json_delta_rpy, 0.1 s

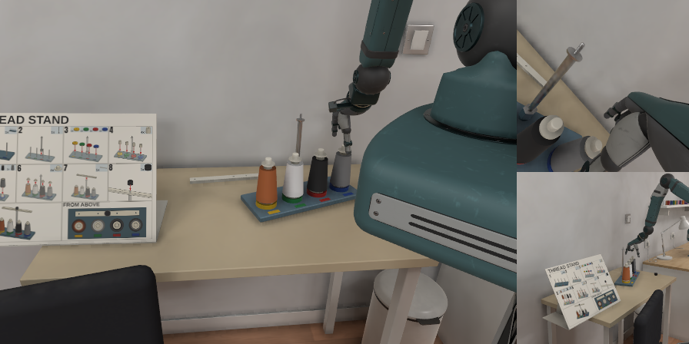R 413 -398 948, -2 -11 -99, 73 -68 7, 66, tips 16 -9 124, 15 102 125, 6 44 75. Base. Camera 22 497 1309, 54 -72 -44, -79 -61 3

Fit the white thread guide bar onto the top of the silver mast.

{"arm": {"position": {"x": 13.7, "y": 12.9, "z": 14.2}, "rotation": {"roll": 0.5, "pitch": -0.4, "yaw": 1.3}, "grip": 0.50, "thumb": {"thumb_x": 0.1, "thumb_y": 0.4, "thumb_z": -1.1}, "index": {"index_x": 0.0, "index_y": -3.5, "index_z": -2.3}}}
